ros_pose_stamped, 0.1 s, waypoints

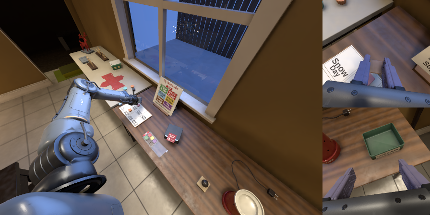R 371 -400 137, 71 -1 -71, -1 -100 0, 94. L 389 798 80, 45 55 -70, 77 -63 0, 28. Base. Head 59 51. Camera 199 66 839, 33 55 -77, 86 -51 0
right_pose: {position: {x: 0.3712, y: -0.3995, z: 0.1365}, orientation: {x: 0.924, y: -0.005, z: 0.382, w: 0.003}}
right_gripper: {position: 0.0940}
left_pose: {position: {x: 0.3895, y: 0.7978, z: 0.0804}, orientation: {x: -0.834, y: -0.395, z: -0.347, w: 0.166}}
left_gripper: {position: 0.0281}
base: {forward: 0.0000, left: 0.0000, turn_left: 0.000}
head: {pan: 1.031, tilt: 0.882}

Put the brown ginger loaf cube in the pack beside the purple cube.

right_pose: {position: {x: 0.3715, y: -0.4003, z: 0.1372}, orientation: {x: 0.925, y: -0.002, z: 0.379, w: 0.003}}
left_pose: {position: {x: 0.3830, y: 0.7667, z: 0.0894}, orientation: {x: -0.846, y: -0.373, z: -0.350, w: 0.155}}
left_gripper: {position: 0.0252}
base: {forward: 0.0000, left: 0.0002, turn_left: -0.001}
head: {pan: 1.028, tilt: 0.883}
